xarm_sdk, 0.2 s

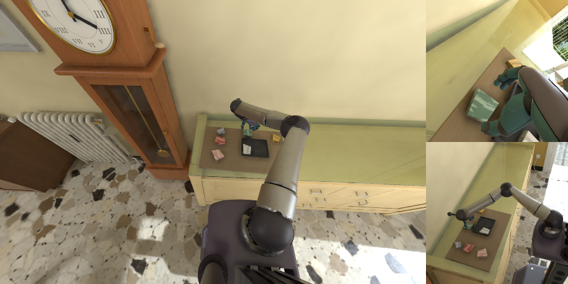R 673 -56 76, 0 0 -100, 9 -100 0, 71, tips 15 3 124, 24 90 126, 6 90 125, -10 40 66, -22 39 59. Base. Camera 16 157 821, 58 3 -82, 5 -100 0
arm.set_servo_cartesian([673.0, -55.7, 76.0, -179.9, 0.2, 5.0])
arm.set_gripper_position(632)
arm.move_thumb(14.8, 3.5, 124.2)
arm.move_index(23.6, 89.7, 125.6)
arm.move_middle(6.3, 89.9, 125.0)
arm.move_ring(-9.8, 40.4, 66.0)
arm.move_little(-21.6, 38.8, 59.4)
base.move(0.0, 0.0, 0.0)

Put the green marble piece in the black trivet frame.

arm.set_servo_cartesian([674.0, -55.4, 54.3, -179.9, 0.2, 5.0])
arm.set_gripper_position(628)
arm.move_thumb(14.8, 3.6, 124.2)
arm.move_index(23.6, 90.1, 125.5)
arm.move_middle(6.3, 90.4, 125.8)
arm.move_ring(-9.8, 40.4, 65.6)
arm.move_little(-21.4, 38.8, 59.4)
base.move(0.0, -0.1, 0.0)
